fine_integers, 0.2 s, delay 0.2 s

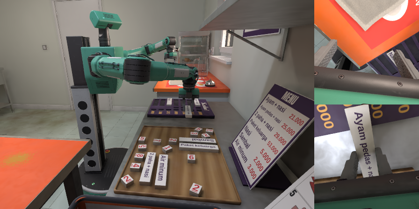R 571 -308 76, 0 0 -100, 99 -14 0, 33. L 520 241 255, 0 0 -100, 56 -83 0, 110. Base. Camera 376 -1247 424, 2 95 -32, 100 -2 -2
57118,-30807,7646,23668,20592,-20,3303,52049,24084,25483,30006,9194,-79,11000,0,0,0

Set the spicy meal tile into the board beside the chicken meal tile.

59911,-19411,7572,23625,20658,-4,2305,52057,24130,25406,30005,9189,-94,11000,-1,-1,3
